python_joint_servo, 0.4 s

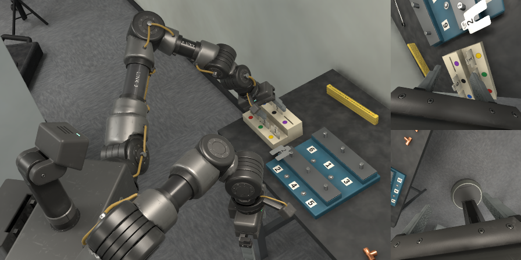R joints 141 -15 -113 79 -62 55 -172, 448 89 340, 0 0 -100, 0 -100 0, 110. L joints 20 116 -50 110 -32 -5 19, 363 700 133, 44 23 -87, -88 -9 -47, 64. Torso joints 727. Camera 683 -555 1349, -32 65 -69, 95 27 -18
right.servo_j([2.455, -0.255, -1.965, 1.380, -1.079, 0.953, -3.006])
right.gripper.move(0.110)
left.servo_j([0.343, 2.023, -0.877, 1.928, -0.556, -0.083, 0.335])
left.gripper.move(0.064)
torso.move(0.727)

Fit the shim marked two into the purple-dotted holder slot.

left.servo_j([0.178, 2.031, -0.736, 1.865, -0.589, 0.117, -0.278])
